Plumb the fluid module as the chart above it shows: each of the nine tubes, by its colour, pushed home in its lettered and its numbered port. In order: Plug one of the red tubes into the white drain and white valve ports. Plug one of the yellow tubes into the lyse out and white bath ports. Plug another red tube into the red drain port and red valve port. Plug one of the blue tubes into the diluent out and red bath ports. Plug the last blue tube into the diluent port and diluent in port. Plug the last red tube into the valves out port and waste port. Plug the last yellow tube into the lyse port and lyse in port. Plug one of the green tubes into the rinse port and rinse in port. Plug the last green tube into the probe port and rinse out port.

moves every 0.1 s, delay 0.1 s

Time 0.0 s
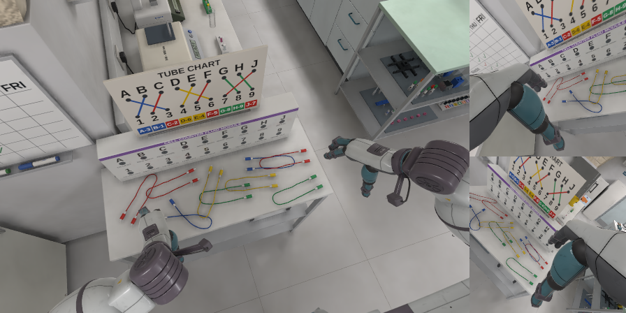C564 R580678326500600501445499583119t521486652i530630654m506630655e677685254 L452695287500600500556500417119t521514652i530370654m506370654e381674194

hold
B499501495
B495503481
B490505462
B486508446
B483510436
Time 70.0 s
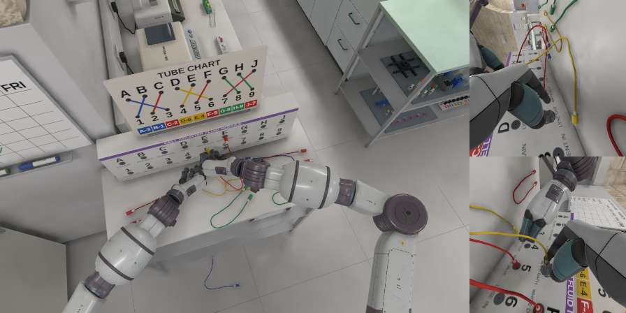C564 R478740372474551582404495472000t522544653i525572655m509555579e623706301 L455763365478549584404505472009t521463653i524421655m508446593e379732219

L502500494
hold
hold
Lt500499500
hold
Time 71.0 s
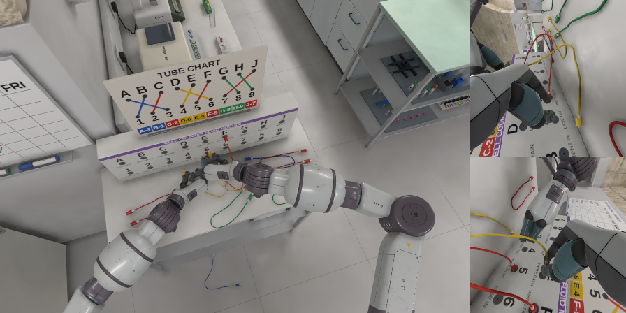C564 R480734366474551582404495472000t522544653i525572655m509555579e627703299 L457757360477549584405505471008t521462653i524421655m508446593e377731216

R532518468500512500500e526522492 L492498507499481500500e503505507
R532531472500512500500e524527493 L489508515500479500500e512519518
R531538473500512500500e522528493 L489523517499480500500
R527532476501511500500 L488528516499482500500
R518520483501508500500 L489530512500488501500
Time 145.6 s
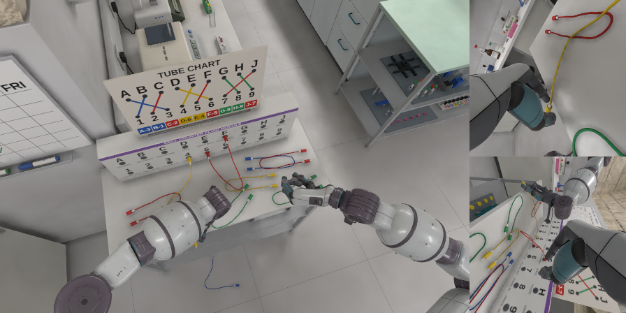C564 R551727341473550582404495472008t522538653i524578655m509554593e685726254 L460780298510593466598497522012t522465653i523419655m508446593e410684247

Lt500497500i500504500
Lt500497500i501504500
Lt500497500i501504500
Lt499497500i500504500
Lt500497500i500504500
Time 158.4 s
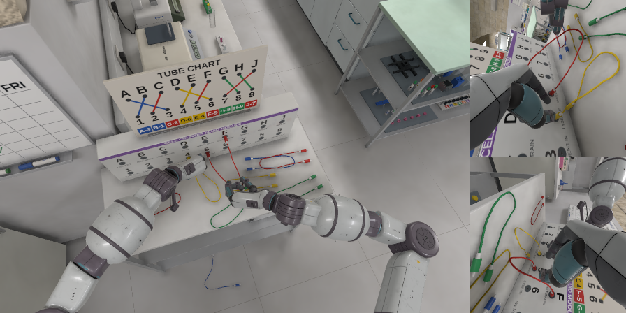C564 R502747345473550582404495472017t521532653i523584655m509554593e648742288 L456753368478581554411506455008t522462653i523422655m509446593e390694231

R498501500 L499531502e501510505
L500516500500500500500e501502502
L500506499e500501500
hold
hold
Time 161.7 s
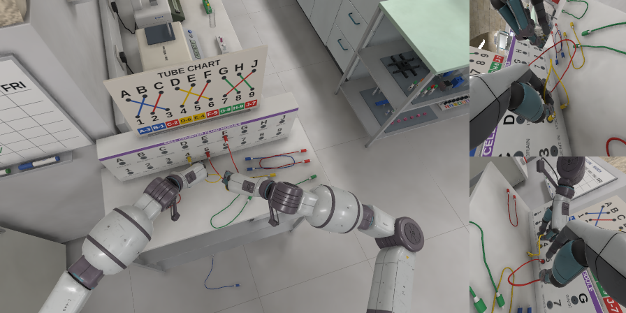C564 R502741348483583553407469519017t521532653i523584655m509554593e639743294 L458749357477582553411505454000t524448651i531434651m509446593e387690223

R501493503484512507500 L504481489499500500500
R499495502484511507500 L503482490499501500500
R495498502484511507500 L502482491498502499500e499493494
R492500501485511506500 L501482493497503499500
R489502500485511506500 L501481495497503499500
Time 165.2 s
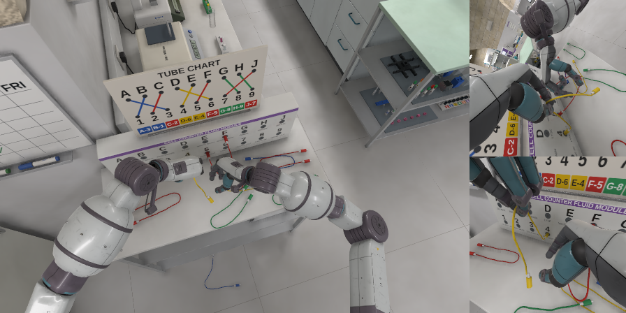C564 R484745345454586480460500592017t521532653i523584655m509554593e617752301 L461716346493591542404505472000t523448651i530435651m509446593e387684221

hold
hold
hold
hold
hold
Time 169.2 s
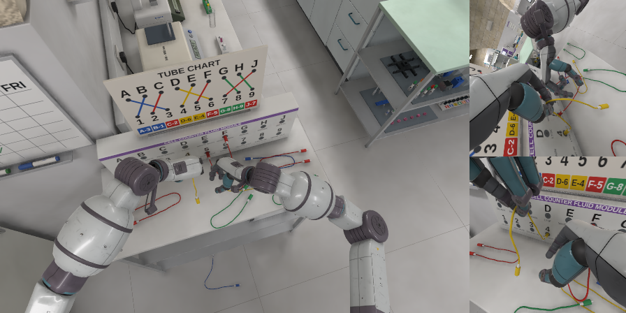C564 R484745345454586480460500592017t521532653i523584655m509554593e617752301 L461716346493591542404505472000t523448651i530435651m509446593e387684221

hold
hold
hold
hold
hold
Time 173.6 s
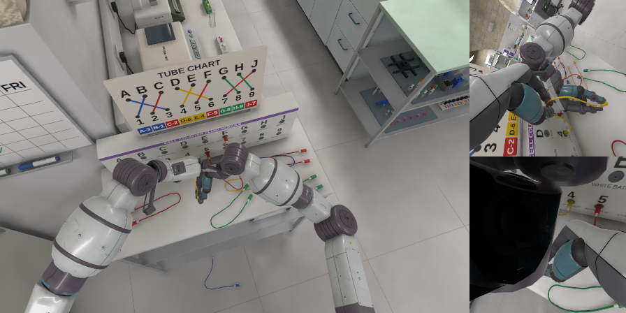C564 R469756335468567433462556574000t521544653i524573655m509554586e591752305 L461717345494590542404507473004t521460653i525426655m509446593e387685221

R510499502e505490502 Lt500499500i494491500
R511498503t502511497m500500496
R511497503502499498500 L499498500i497502499
R509495502506495498500 L493491498i500507499
R507492501512491498500m500501498 L486483495i501508499
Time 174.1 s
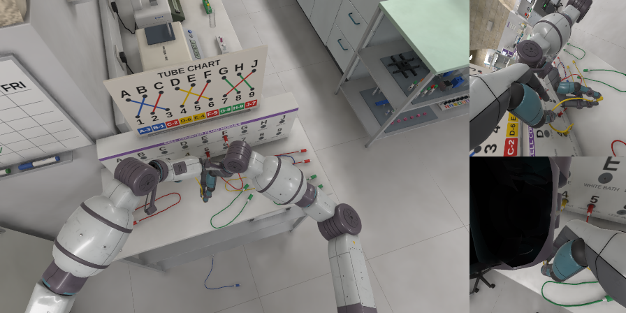C564 R474755336471570434463555575000t521544653i524573655m509554581e594749306 L461716345493591542404505472011t521462653i522415656m509446593e387684221

R504488501518486497500 L479482491503500501500i501506499
R502486501522483497500 L477487487505499502500
R500485501524482497500 L477494485507499502500e484503473
R500485501524482498500 L478499484508500502500e483505471
R500486501523482498500 L479502483508500502500
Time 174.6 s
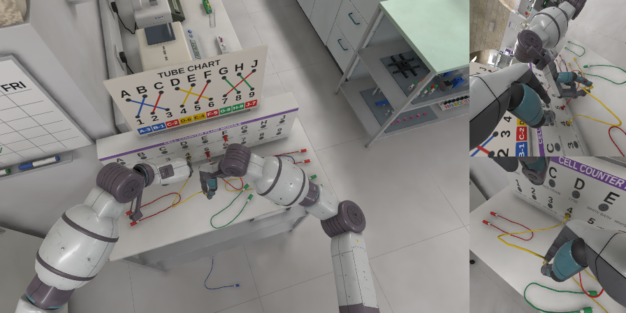C564 R476750338490590457445531578000t521544653i524573655m509555579e595740307 L450710340490587549404505471008t521462653i523422655m509446593e380685210

R500486500523482498500 L479502483508499503500
R500486500523482498500 L479502484509499503500
R501486500523482498500 L479502484509500503500
R501488500522482498500e511488500 L479503484508500502500e485522474
R501488502522482498500 L479503485508500502500
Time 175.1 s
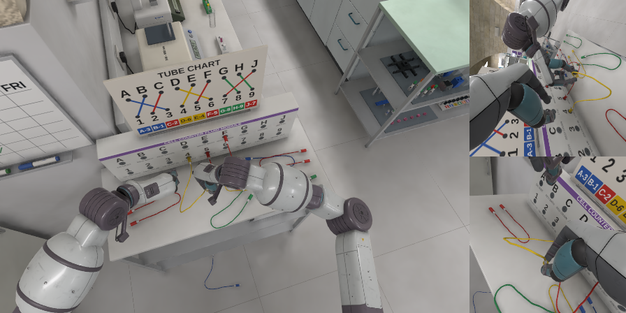C564 R477744340502600496422504563000t521544653i524573655m509555579e599735307 L439710332486578561404505472008t521462653i523422655m509446593e372693196

R501490505523482498500 L480506487508499502500
R501494508523482498500 L482508488508500502500
R502495511523482498500 L483510490507500502500
R502496512523482498500 L483511491507500502500
R502498512523482498500 L484511491507499503500
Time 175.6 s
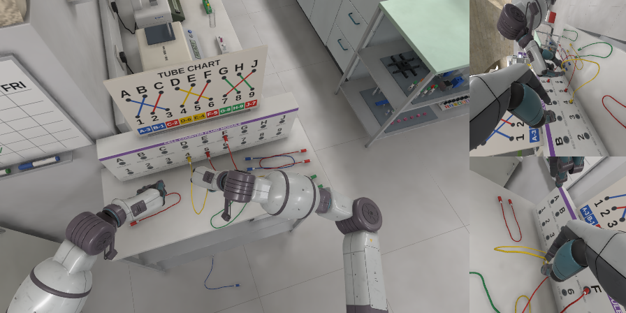C564 R477739345501593537406488533000t521544653i524573655m509555579e606733306 L430713327483568571404506472008t521462653i523422655m509446593e367701183

R502498512523482498500 L483511490507499502500
R503497512523482498500 L484511490507500502500
R503497513523481498500 L483511490507500502500
R503498514523481497500e523502494 L483510491507500502500e496509476
R503499514522482498500e522500494 L483511491507499502500
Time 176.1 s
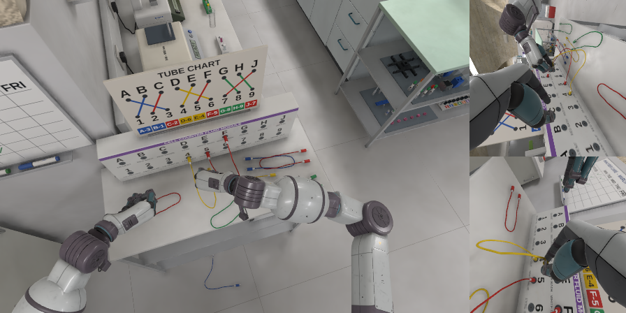C564 R478736353488571570401487496000t521544653i524573655m509555579e617736304 L421718322480558579404505472008t521462653i523422655m509446593e364708171

R503499512520484498500e520501494 L485510491506499502500
R503500510517486499500 L488509493505500502500
R501499507510492499500t503510497 L493505496503500501500
R501500504504497500500
hold
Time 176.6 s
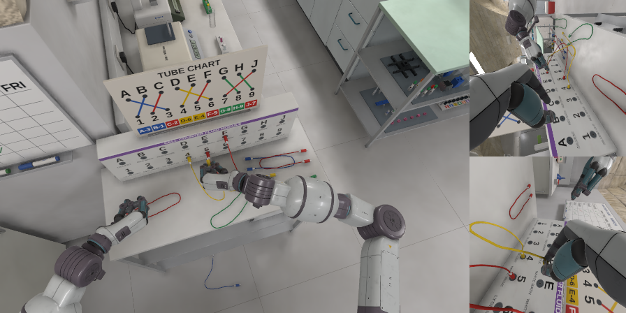C564 R479735359473550582404495472000t522544653i524573655m509555579e623737302 L415722319478550584404505472008t521462653i523422655m509446593e363712164

hold
hold
hold
R497505515498500499500t502513496i502487495
R495509529496500498500t502514496i502486495
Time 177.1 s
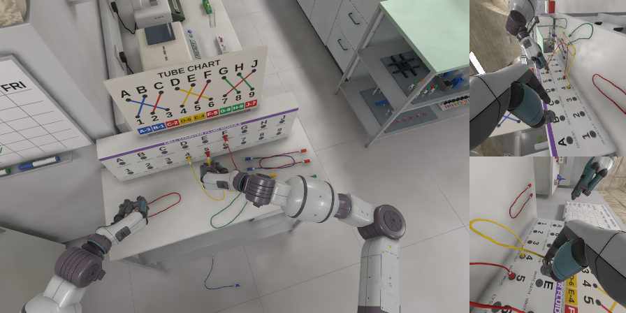C564 R479735359473550582404495472000t522544653i524573655m509555579e623737302 L415722319478550584404505472008t521462653i523422655m509446593e363711164

R495512536495500498500
R496510531495500499500 L499501501
R497506519
hold
hold
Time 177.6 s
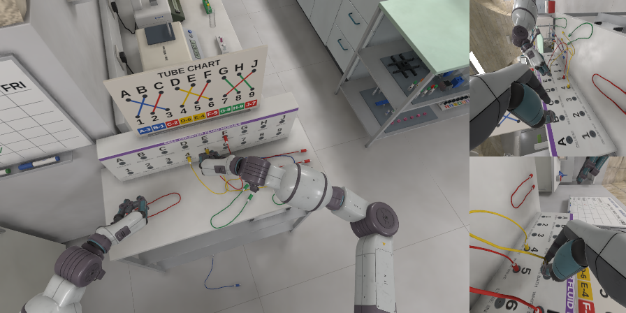C564 R477740373474556579404494472000t522544653i524572655m509555579e618736303 L415722319478550583404505471008t521462653i523422655m509446593e363711164

hold
hold
hold
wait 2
R500499506499500500500
R499499512t502517494i503483494
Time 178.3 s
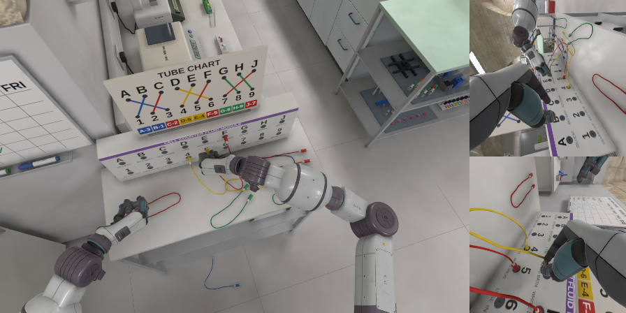C564 R477740373474556579404494472000t522544653i524572655m509555579e617736304 L415722319478550584404505472008t521462653i523422655m509446593e363711164

R498500515499499499500t502518494i503482494
R497501513
R498500509500500500500i503482493
R498499506
R498499504
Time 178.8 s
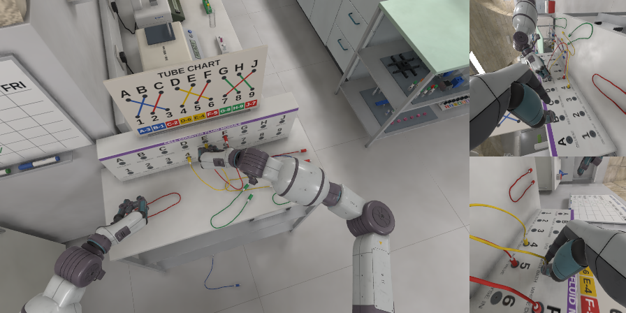C564 R476740379473557578404495471000t522545653i524572655m509555579e615735304 L415722319478550584404505472008t521462653i523422655m509446593e363711164

R497500503
R498501503
R499501504
hold
hold
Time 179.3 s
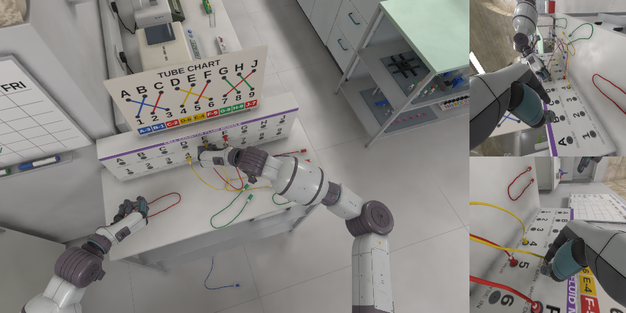C564 R475739380473557578404494471000t523544653i524572655m509555579e613735305 L415722319478550584404505472008t521462653i523422655m509446593e363711164

hold
Rt502520493i503480493
Rt503522492i504479492
Rt502522492
hold
Ri503478491
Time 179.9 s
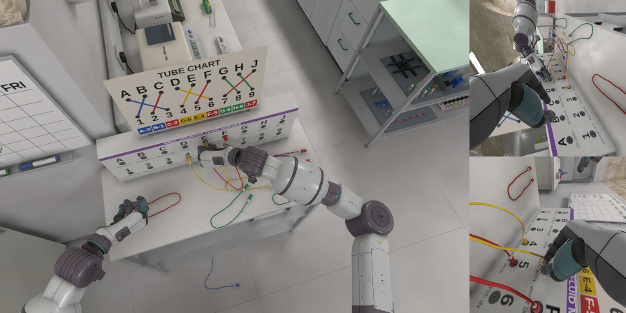C564 R475739380473557578404494471000t523545653i525572655m509555579e613735305 L415722319478550584404505472008t521462653i523422655m509446593e363711164

hold
Rt502522492
R499502504
R499502505
R499502507
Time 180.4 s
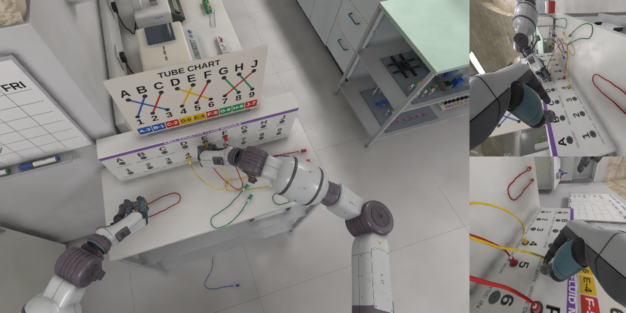C564 R475739380473557578404494471000t523545653i524572655m509555579e613735305 L415722319478550584404505472008t521462653i523422655m509446593e363711164

R499502507e498496501
R499502507
hold
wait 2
R499502504t501517494i503483494
R499501503t500506498i501494498
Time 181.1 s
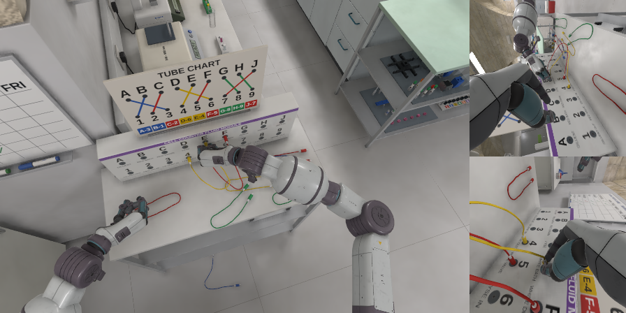C564 R475739380473557578404494471000t523545653i524572655m509555579e613734305 L415722319478550584404505472008t521462653i523422655m509446593e363711164

R499501502t500499500i500501500
R500501501501500500500
R501503497507501502500i500501500
R501505493513501504500t500499500
R502507489517501505500t500497500i499502500
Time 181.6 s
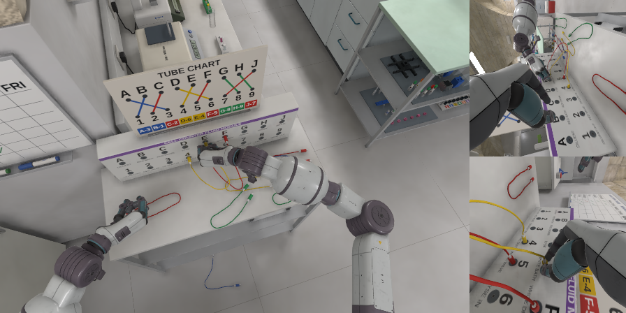C564 R475740380473552581404495472002t523543653i524574655m509555579e616737304 L415722319478550584404505472008t521462653i523422655m509446593e363712164

R503505489517500506500i499503500
R501504493511500504500
Rt499499500i500501500m500500502
R499499500t499499500m500499509
Rm500499506
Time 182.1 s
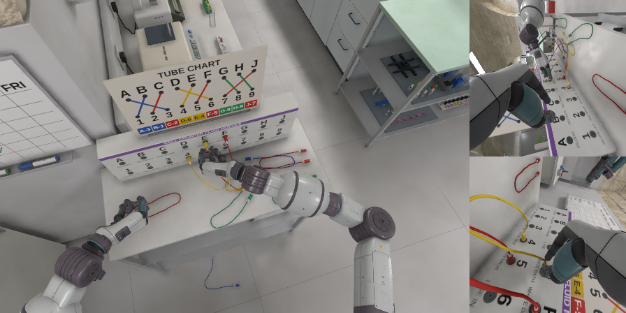C564 R476741377471534589404494472006t523540653i523577655m509555580e619745302 L415722319478550584404505472008t521462653i523422655m509446593e363711164

Rt499499500
Rt499501500i500499500m500500507
R501502500t499505500i500495500
R500503499
R500503499t500505500i501494500
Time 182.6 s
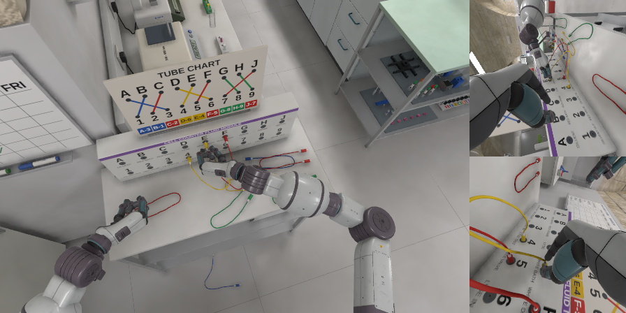C564 R476741377472535589404495472002t521542653i524574655m509554592e619746301 L415722319478550584404505472008t521462653i523422655m509446593e363711164

Rt500505500i501494500
Rt500505500i501495500
R500500501t500500499i500495500
R500499502t500505498i500494498
R500499503t501510497i502490496m500500497
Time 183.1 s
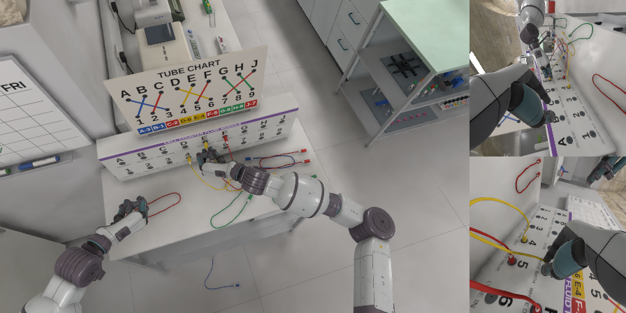C564 R476742376471534589404495472000t521546654i524569656m509554593e619746301 L415722319478550584404505472008t521462653i523422655m509446593e363711164

R500498505t501514496i502488495m500499496
R499498506
R499498508m500500496
R499499510m500500496
R499501511m500500496
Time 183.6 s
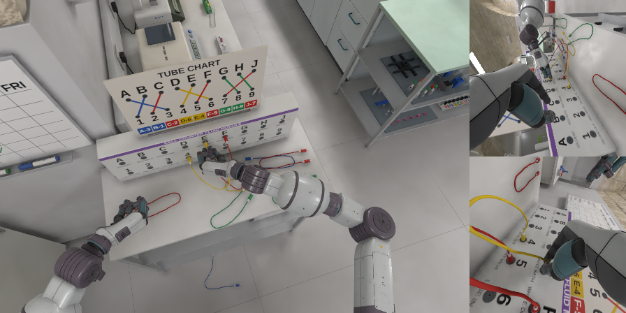C564 R476740377471535589404495471000t522547653i525568655m509554588e619745302 L415722319478550584404505472008t521462653i523422655m509446593e363711164

Rm500500496
Rt500510498i502489497m500500496
R499502509t500507498i501492498m500501497
hold
Rt500507498m500501501
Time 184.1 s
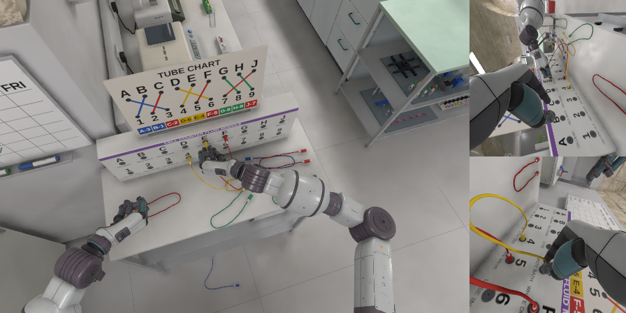C564 R476740377471535589404494471000t522547653i525569656m509554581e619745302 L415722318478550584404505472008t521462653i523422655m509446593e363711164

R499503511
R498504512m500500503
R498504514
R498504515
R498504514
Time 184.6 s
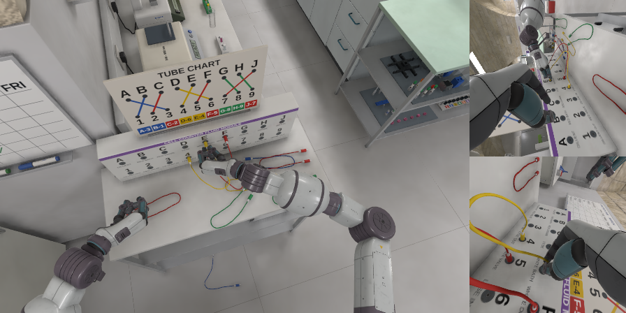C564 R476740378471535589404494471000t522547653i524569656m509555584e618745302 L415722318478550584404505472008t521462653i523422655m509446593e363711164

R499504514
hold
hold
hold
L499503503500500500500
